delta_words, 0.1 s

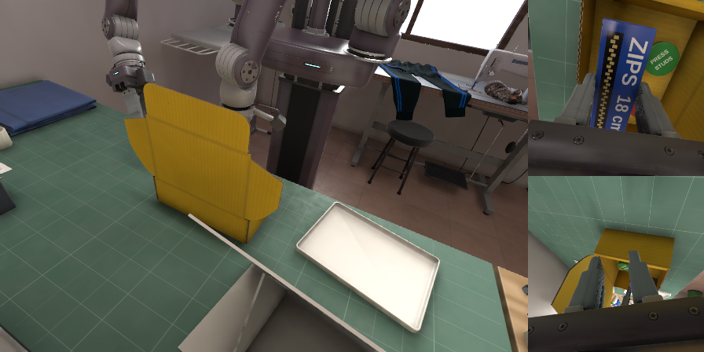R -256 332 596, 32 78 -54, 41 40 82, 32. L -24 369 500, 2 100 1, -43 2 -90, 49. Base. Camera 1233, 7 62 78, 99 -12 0

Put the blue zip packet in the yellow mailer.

R right 0 L left 21 down 11 away 8 cw 1 close 3 B500500500
